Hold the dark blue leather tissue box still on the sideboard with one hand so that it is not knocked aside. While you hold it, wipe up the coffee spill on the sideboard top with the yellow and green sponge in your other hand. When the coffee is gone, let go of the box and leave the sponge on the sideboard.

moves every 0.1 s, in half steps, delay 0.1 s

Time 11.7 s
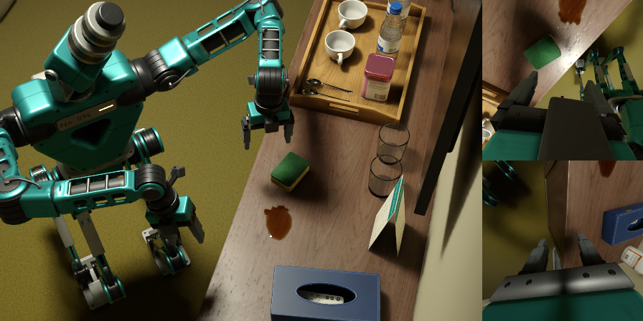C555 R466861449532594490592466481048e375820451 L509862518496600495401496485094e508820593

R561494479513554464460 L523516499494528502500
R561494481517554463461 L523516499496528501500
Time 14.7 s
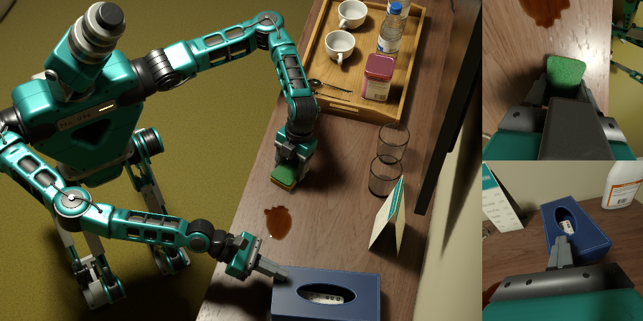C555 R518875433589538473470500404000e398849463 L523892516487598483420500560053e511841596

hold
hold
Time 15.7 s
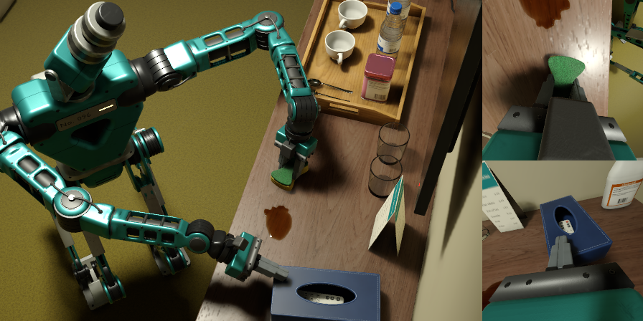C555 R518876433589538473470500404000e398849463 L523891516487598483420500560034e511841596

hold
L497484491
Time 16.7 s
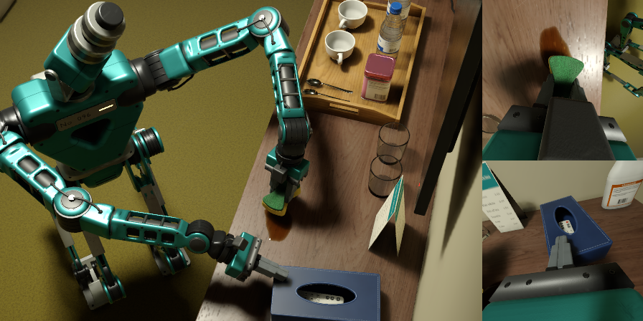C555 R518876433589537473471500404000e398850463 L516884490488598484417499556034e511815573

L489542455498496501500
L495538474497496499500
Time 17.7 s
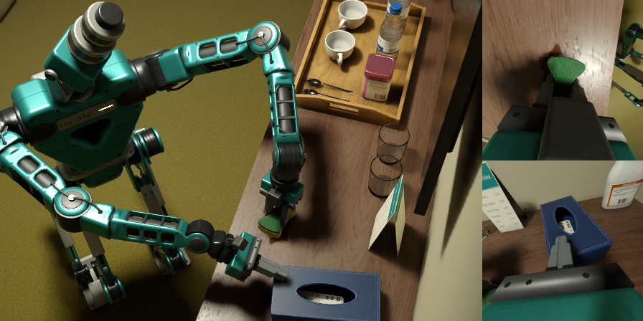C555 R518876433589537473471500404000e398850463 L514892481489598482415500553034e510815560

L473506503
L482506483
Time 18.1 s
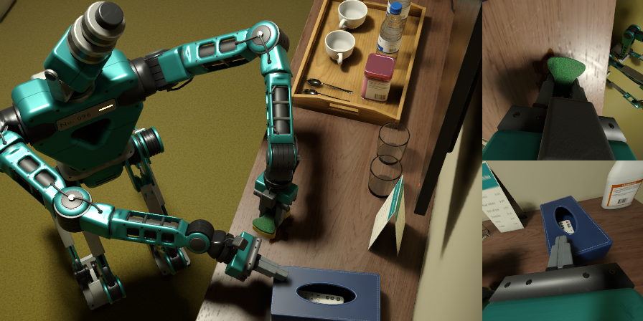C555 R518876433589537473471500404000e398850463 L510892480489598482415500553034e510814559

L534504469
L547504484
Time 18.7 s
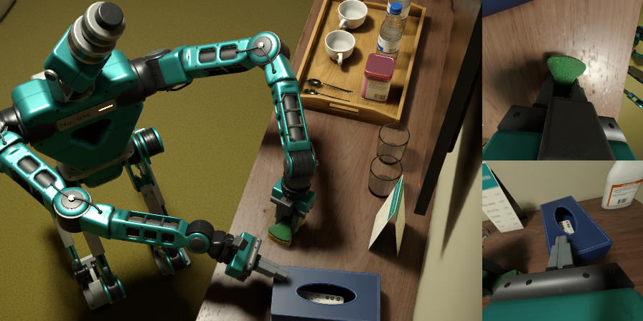C555 R518876433589537473471500404000e398850463 L521892476488598482415500553034e510817554

L496506550
L478506546
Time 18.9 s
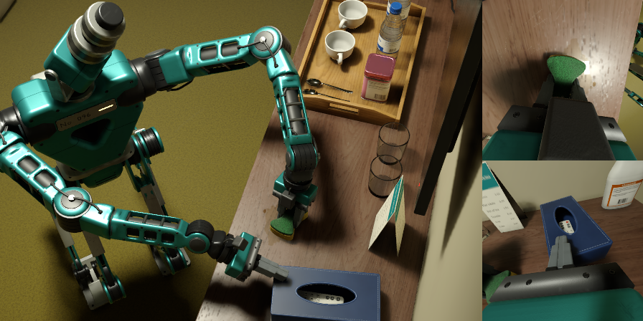C555 R518876433589537473471500404000e398850463 L522892481489598482415500553034e511818558

L467506539
L459506529
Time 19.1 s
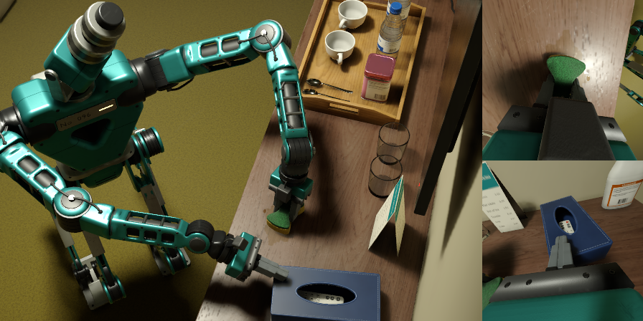C555 R518876433589537473471500404000e398850463 L519892485489598481415501553034e512817563

L453506518
L452506502
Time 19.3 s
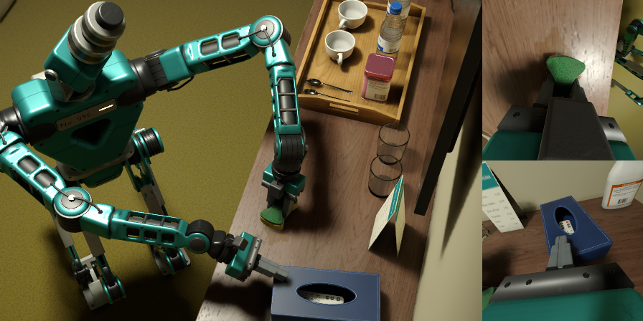C555 R518876433589537473471500404000e398850463 L514892487489598482415501553034e512817567

L456506488
L469506472
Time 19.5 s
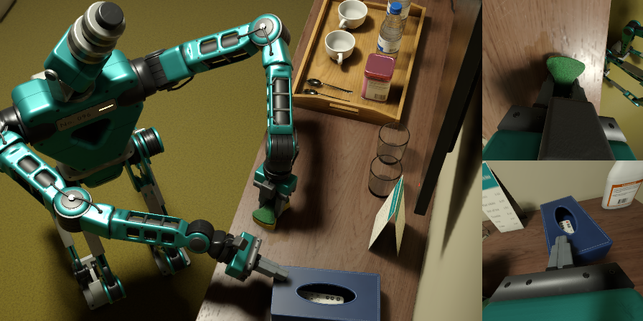C555 R518876433589537473471500404000e398850463 L509892487490598482415501553034e511816567

L486506460
L504504456
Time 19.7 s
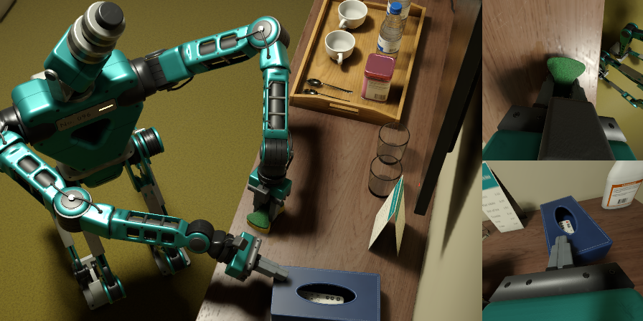C555 R518876433589537473471500404000e398850463 L507892483489598482415500553034e510814563

L519504457
L534506463
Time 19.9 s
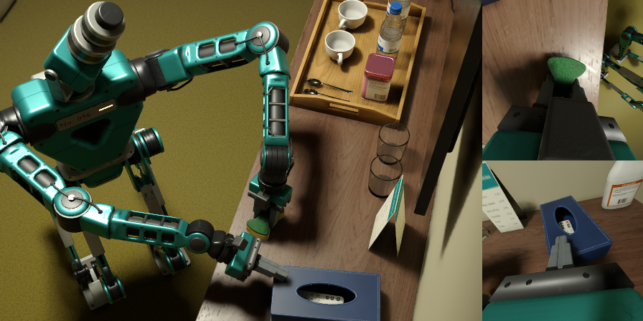C555 R518876433589537473471500404000e398850463 L507892479489598483415500553034e510814558

L543506472
L550506485
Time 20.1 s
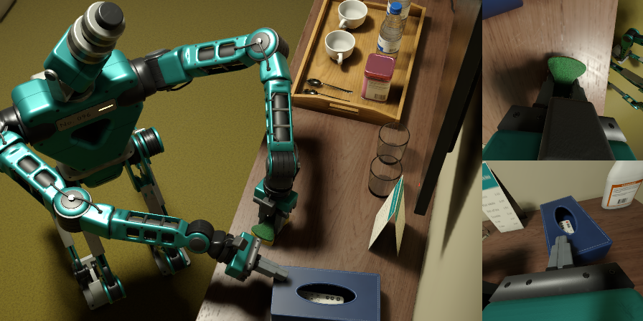C555 R518876433589537473471500404000e398850463 L511892475488598483415499553034e510815554

L552506499
L549506515
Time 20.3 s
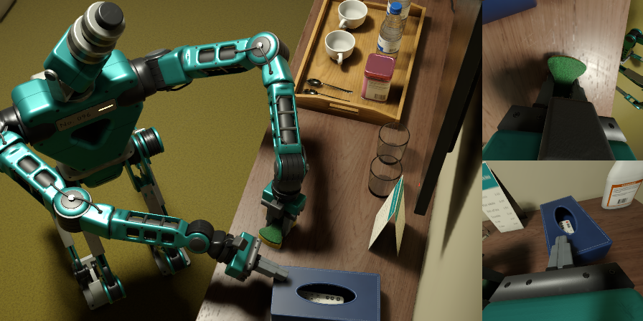C555 R518876433589537473471500404000e398850463 L516892474488598482415499553034e510816552

R500510500 L541502528
L526486533
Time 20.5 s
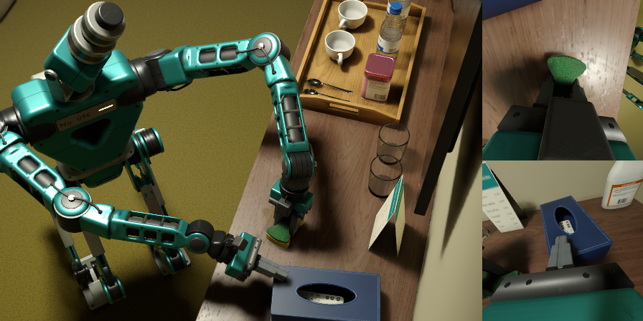C555 R518876433589537473471500404000e398850463 L520892475488598482415500553034e511818553

R500508500 L512468536
L505454551
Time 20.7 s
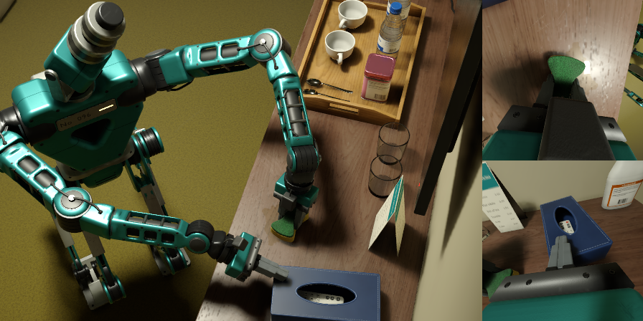C555 R518876433589537473471500404000e398850463 L522890479489598482415500553034e511818557

L506454572
L504470587
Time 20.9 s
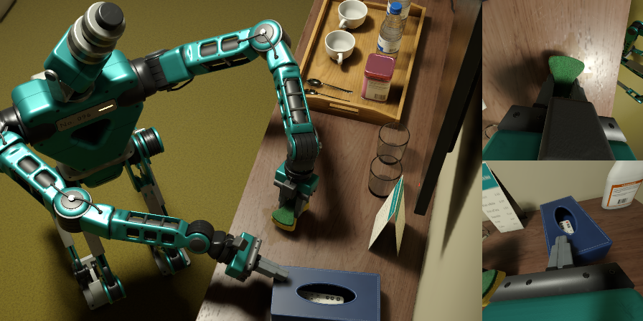C555 R518876433589537473471500404000e398850463 L523885485489598482415500553034e511817563

R500510500 L504488594
L505504595
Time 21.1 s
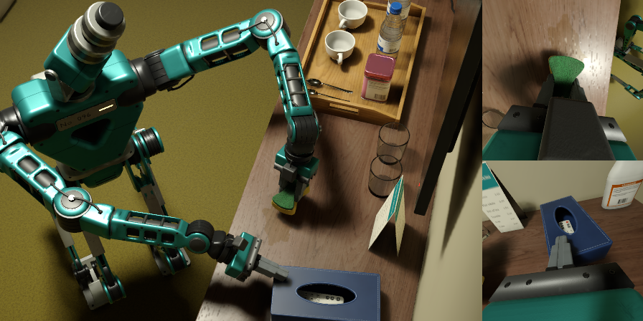C555 R518876433589537473471500404000e398850463 L523882495489598482415500553034e512818573

L504518592
L502534573
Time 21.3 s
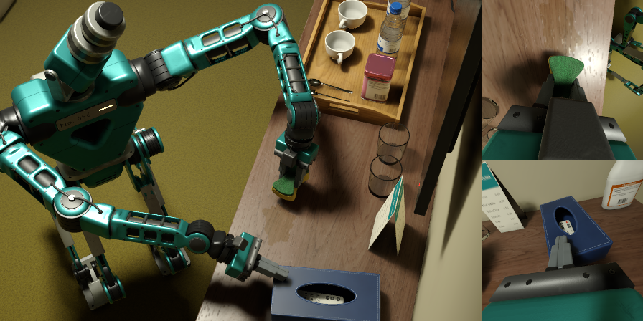C555 R518876433589537473471500404000e398850463 L523883506489598482415500553034e512824584

L501544552
L500540532
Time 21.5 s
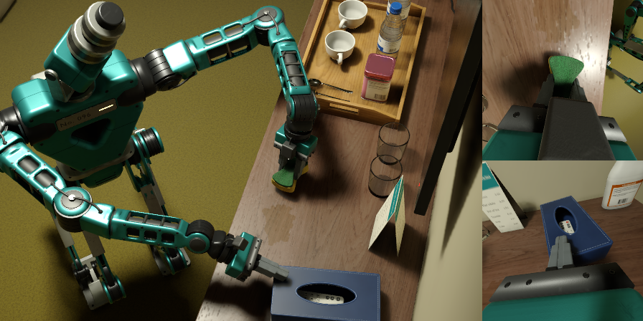C555 R518876433589537473471500404000e398850463 L523887513489598482415500553034e511833593

L501530516
R497508499 L501516508
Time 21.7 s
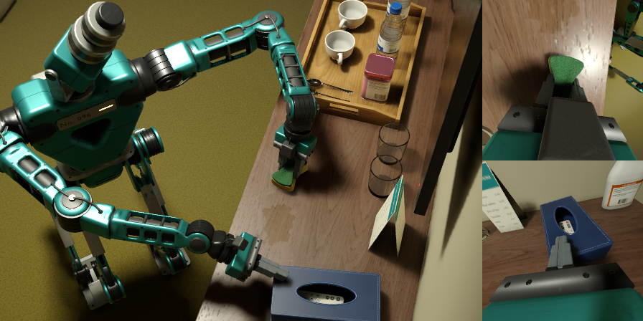C555 R518876433589537473471500404000e398850463 L523890516489598482415500553034e511841596

L501508504
R500508500
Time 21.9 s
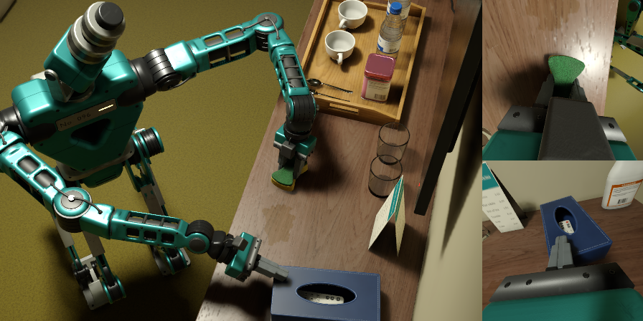C555 R518876433589537473471500404000e398850463 L523891516489598482415500553034e511843597

hold
L501504502500500500540
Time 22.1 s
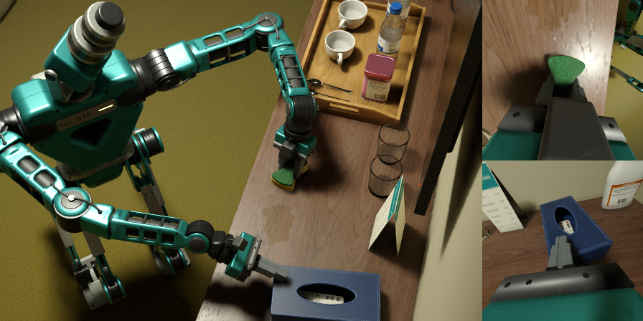C555 R518876433589537473471500404000e397850463 L523891516489598482415500553034e511843597

R500496500 L501504502500500500540
R500484500 L500502500503500501540
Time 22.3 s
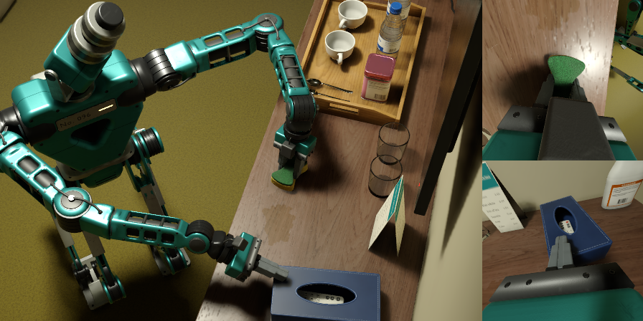C555 R518876433589537473471500404000e398850463 L523891516489598482415501553034e511843597

R500464500 L500500500503500501540
R499452503500500500540 L500498500500500500540
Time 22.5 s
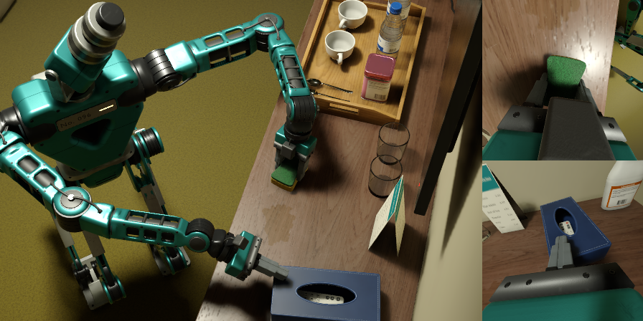C555 R518874433588538473470500404000e397849463 L523892516489598483415499553059e511843597

R495450504500500500540 L500496500
R492450503500500500540 L500492500
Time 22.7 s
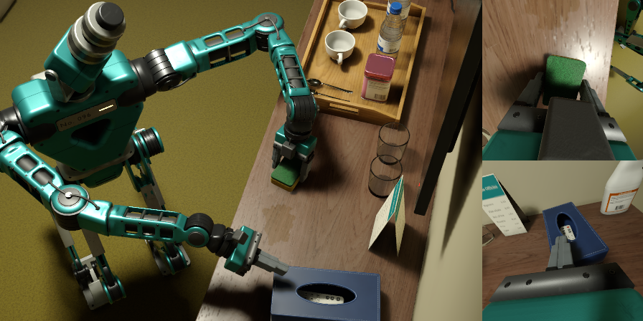C555 R518868434589538473471500404001e397846462 L523891516489598483415500553077e511843597

R487452505500500500540 L500476500
R484452510500500500540 L500456500
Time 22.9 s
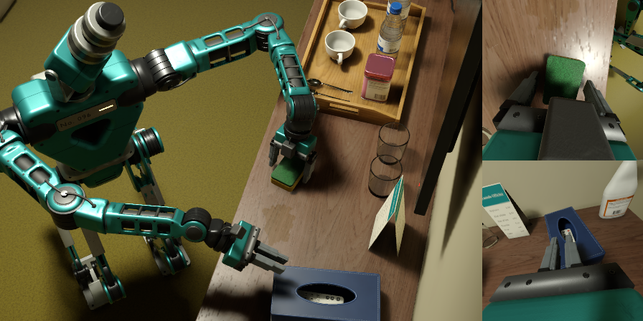C555 R517861434588538473470500404024e395841460 L523889516489598482415500553094e511842597

R480454509500500500540 L493434504
R477458512500500500540 L482420510
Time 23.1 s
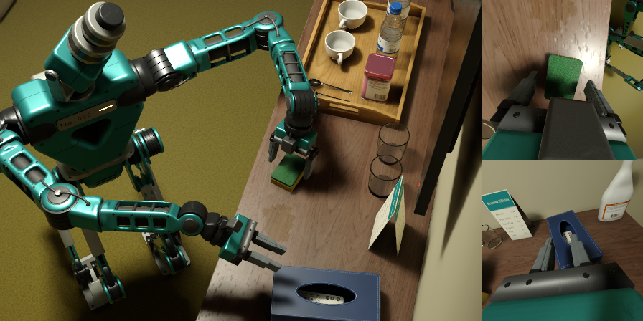C555 R515857435588538473470500405037e394840459 L523884516489598483415500553094e511841597

R473460513500500500540 L470420519
R471464514500500500540 L460428524
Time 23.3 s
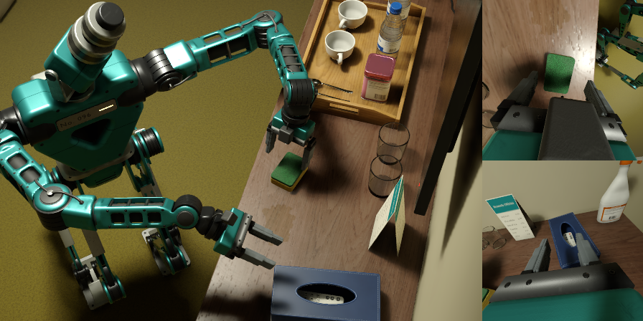C555 R512853436588538473470500405055e391837457 L521875518489598482415500553094e511840597

R475472513500500500534 L460446524
R482478508 L467466520
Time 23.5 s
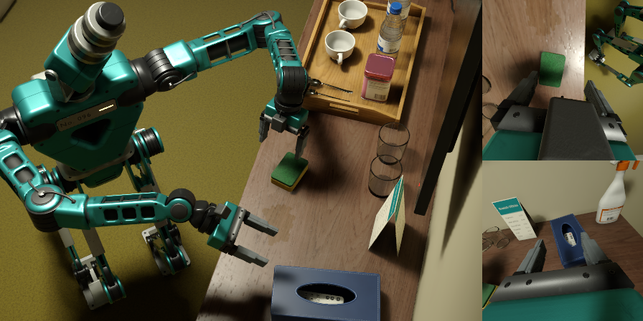C555 R509849438588538472470500405073e388834455 L516868521489598482415500553094e510841598

R491490505 L483484512
L495494504
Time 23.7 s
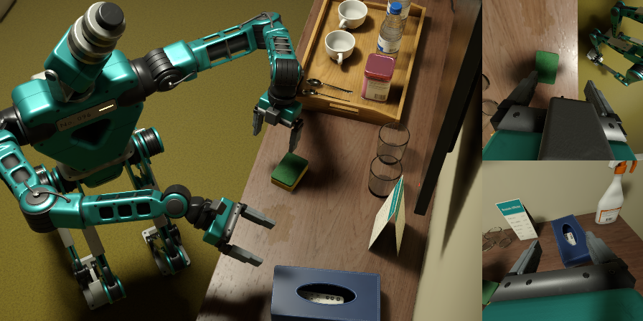C555 R507847438588538472470500405091e385833453 L513864522489598482415500553094e510842598

hold
hold
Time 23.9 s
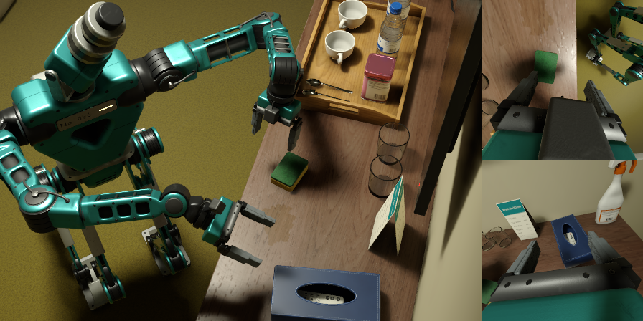C555 R507847439588538472470500405094e385832453 L513864523489598482415500553094e510843598

R500500500 L500502500
hold
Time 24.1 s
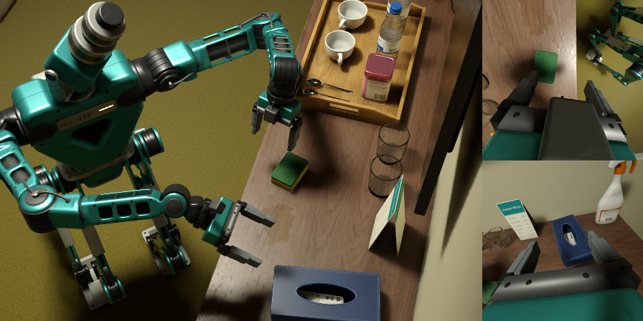C555 R507847439588538472470500405094e385832453 L513864523489598482415500553094e510842598

hold
hold
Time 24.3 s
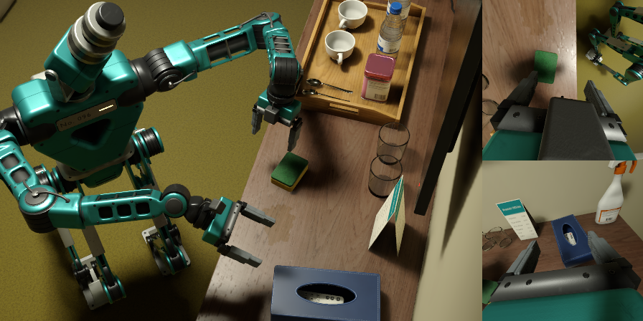C555 R507847439588538473470500405094e385832453 L513864523489598482415500553094e510842598

hold
hold
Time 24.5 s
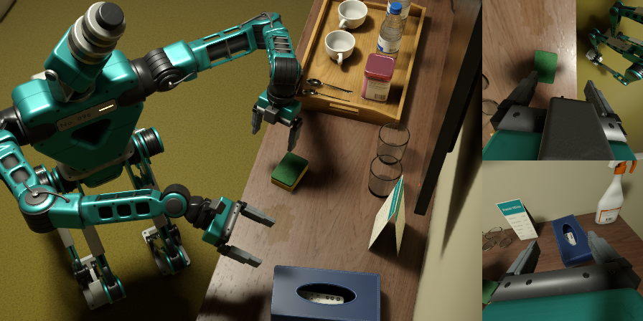C555 R507847439588538473470500405094e385832453 L513864523489598482415500553094e510842598

hold
hold
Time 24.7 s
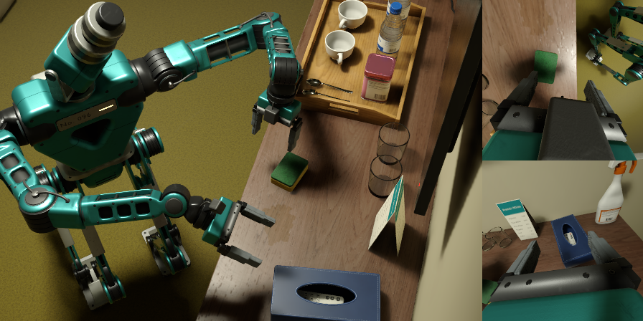C555 R507847439588538473470500405094e385832453 L513864523489598482415500553094e510842598

hold
hold
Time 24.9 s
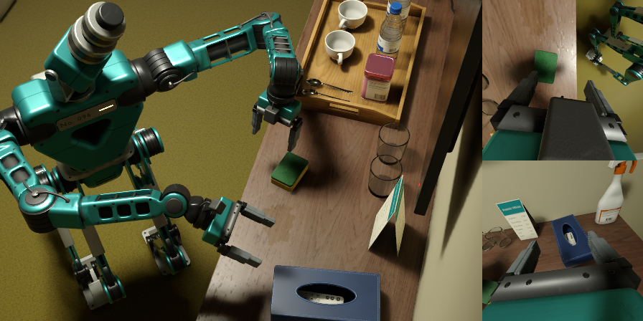C555 R507847439588538472470500405094e385832453 L513864523489598482415500553094e510842598

hold
hold
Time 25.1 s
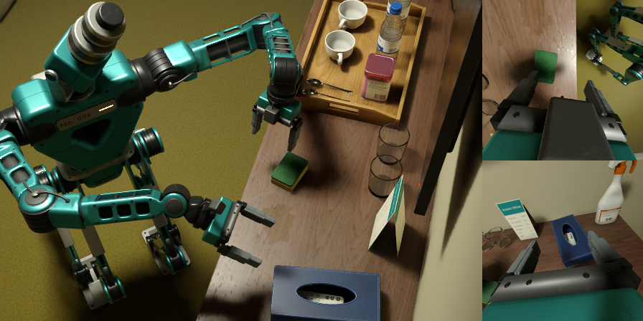C555 R507847438588538472470500405094e385832453 L513864523489598482415500553094e510842598

done
